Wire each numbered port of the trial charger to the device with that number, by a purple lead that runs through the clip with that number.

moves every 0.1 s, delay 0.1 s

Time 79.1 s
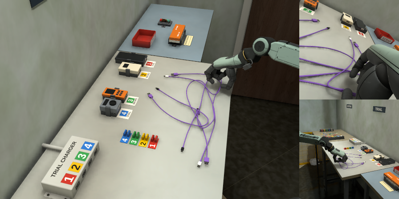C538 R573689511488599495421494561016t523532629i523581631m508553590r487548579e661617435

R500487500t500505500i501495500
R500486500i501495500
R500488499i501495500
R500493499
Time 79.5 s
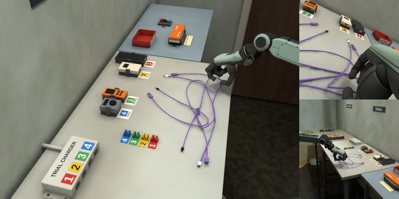C538 R573684511488599495421493561009t522536629i524577631m508553590r487548579e661617434

R500498500t500501500i500498500
Rt500501500
hold
Rt500500499i500496499m500500499
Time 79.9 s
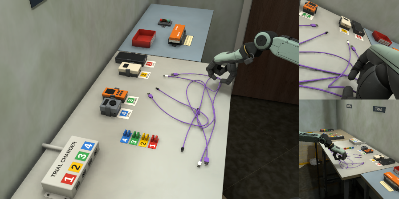C538 R573682511488599495421493561007t523538629i524574631m508553590r487548579e661617434

Rt499500500i500499500m499500500
Rt500501500i500499500
Ri500502500m500500501 B502500499
B509500496
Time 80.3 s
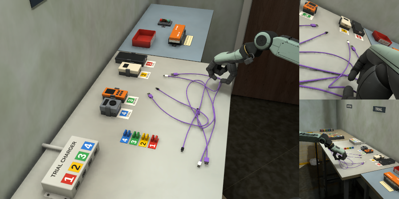C538 R573682511488599495421493561005t522538628i524572631m507553589r487548579e661617434

B518500492
B527500486
B535499481
B542499478
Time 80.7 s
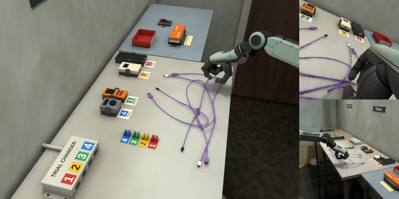C538 R567682512487599495423493563006t522539628i524574630m508553590r487548579e655617433

R500500501 B548499478
B553499477
B557498474
B559498473
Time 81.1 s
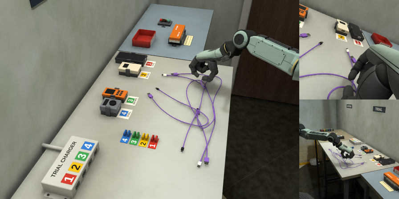C538 R553682516487599496427493568006t522539628i524574630m508553590r487548579e636617431

B560498474
B560498475
B559498475
B556498477
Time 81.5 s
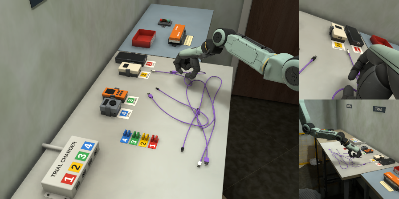C538 R536682522487599497433493574006t522539628i524574630m508553590r487548579e612617431

B551499479
B545499482
R500499499 B539499484
R501499500 B532499486
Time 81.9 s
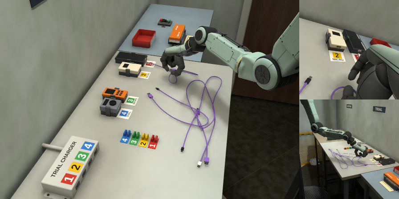C538 R522683528487599498438494578006t522539628i524574630m508553590r487548579e591617432

B524499491
B515499495
B507500499
R502499499
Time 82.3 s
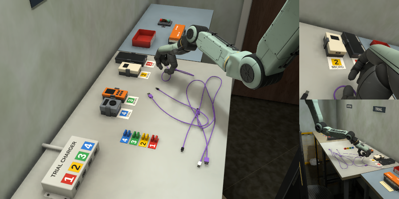C538 R516683531487599498440494580006t522539628i524574630m508553590r487548579e581617433

hold
hold
hold
hold
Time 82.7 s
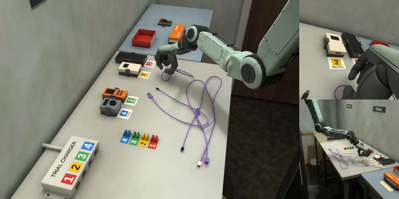C538 R516682530487599498440493580006t522539628i524574630m508553590r487548579e581617433

hold
hold
hold
R499500496500505500500
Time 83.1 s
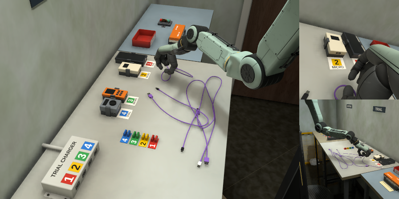C538 R516682531487599498440493580006t522539628i524574630m508553590r487548579e581617433

R498500492500511500500
R496500489500516500500
R496500487500519500500
R496500485500520500500
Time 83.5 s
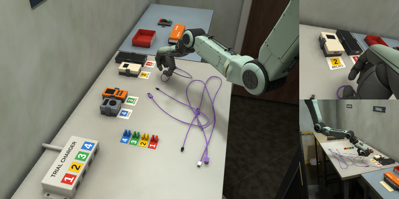C538 R515682527486599500456494590006t522539628i524574630m508553590r487548579e581619428

R496500485500520500500
R495500487500520500500
R495500486500521499500
R495500485500522499500
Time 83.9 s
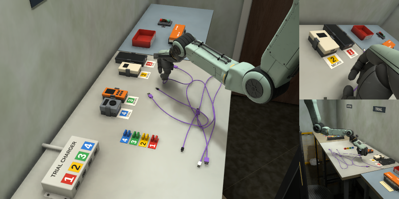C538 R513682521487599504485494599006t522539628i524574630m508553590r487548579e581620421

R494500484500523500500
R494500483500524500500
R494500483500526500500
R493500482500528500500
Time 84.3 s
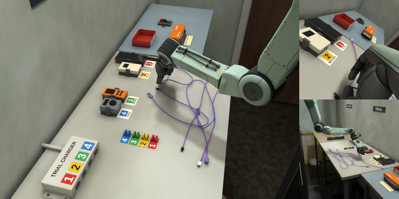C538 R511682514490599509521493597006t522539628i524574630m508553590r487548579e577620419

R492501480499529499500
R492501479499529499500
R492501479499529500500
R492500480499529500500
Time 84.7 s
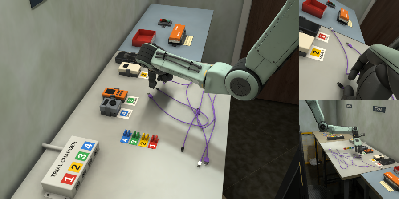C538 R508682505494599514561493579006t522539628i524574630m508553590r487548579e567618421

R492500480499530499500
R491501481498529499500
R492503482498527500500
R494507486498520500500
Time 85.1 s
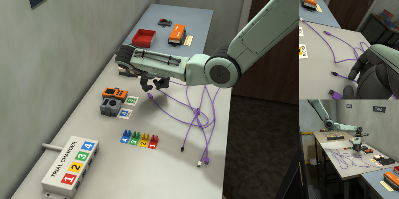C538 R505683497501599515589492545006t522539628i524574630m508553590r487548579e553611427

R497511491498512500500
R499509496498506500500
R500504499499502500500
hold
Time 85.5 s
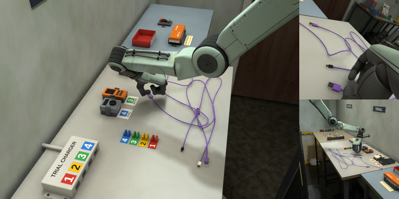C538 R503686494503599514595493530006t522539628i524574630m508553590r487548579e544605431

hold
hold
hold
hold
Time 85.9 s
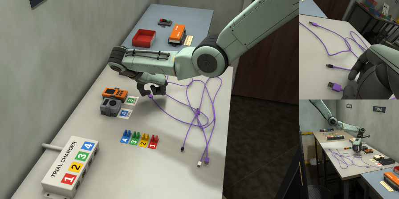C538 R503686494503599514595493530006t522539628i524574630m508553590r487548579e544605431

hold
hold
hold
hold
